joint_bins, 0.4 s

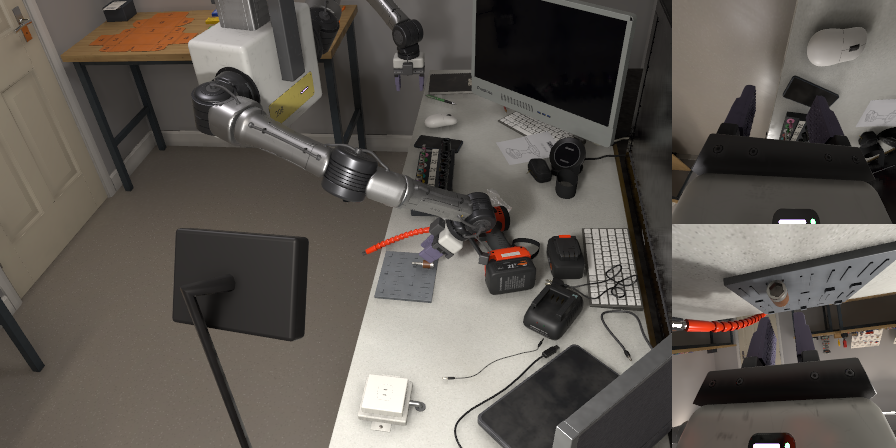R joints 80 9 -121 52 121 -97 23, 522 -129 64, -64 -18 -74, 27 -96 0, 25. L joints 57 114 -89 137 77 -61 -45, 199 489 170, 0 0 -100, 95 32 0, 64. Torso joints 411. Base. Camera 993 -1182 1091, -45 64 -62, 86 49 -12

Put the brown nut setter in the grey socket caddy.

129 126 122 126 133 130 126 68 128 128 128 128 128 128 128 173 128 128 128 128
